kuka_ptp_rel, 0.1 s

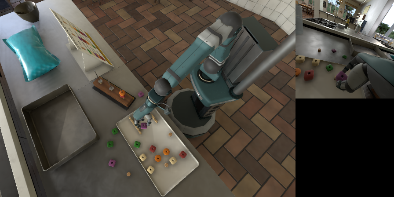R joints -25 11 107 21 31, 565 272 92, 0 35 -94, 100 1 0, 16, tips 15 24 124, 16 65 125, 6 44 63. Torso joints 504. Camera 583 477 810, -9 -43 -90, -97 23 -1

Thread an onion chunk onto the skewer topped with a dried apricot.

PTP_REL {A1 1.83, A2 -0.96, A3 -0.83, A4 1.73, A5 0.16}
GRIP(1.2)
